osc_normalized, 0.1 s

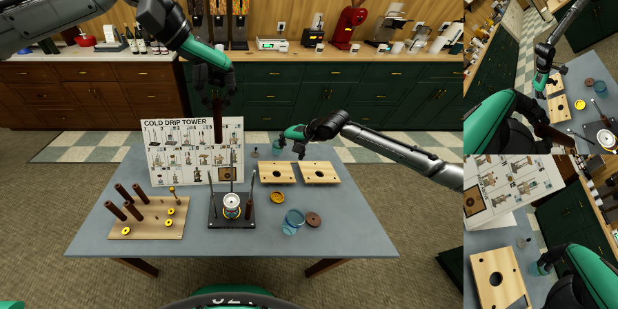R 560 -229 944, 12 -21 -97, 83 56 -1, 70, tips 15 4 125, 24 89 126, 6 89 125, -10 40 66, -22 39 60. L 454 35 1197, 0 0 -100, -29 96 0, 15, tips 15 -31 124, 24 -61 125, 6 -59 125, -10 -42 58, -22 -41 52. Base. Head 0 43. Camera 103 0 1390, 70 0 -72, 0 -100 0

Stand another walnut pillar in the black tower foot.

[0.000, 0.000, 0.000, 0.000, 0.000, 0.000, -0.47, 0.000, 0.000, 0.000, 0.000, 0.000, 0.000, 0.000, 0.000, 0.000, 0.000, 0.000, 0.000, 0.000, 0.000, 0.000, 0.018, -0.061, -0.031, 0.004, 0.003, -0.042, 1.00, 0.000, 0.000, 0.000, 0.000, 0.000, 0.000, 0.000, 0.000, 0.000, 0.000, 0.000, 0.000, 0.000, 0.000, 0.000, 0.000, 0.000, 0.000, 0.000, 0.000]
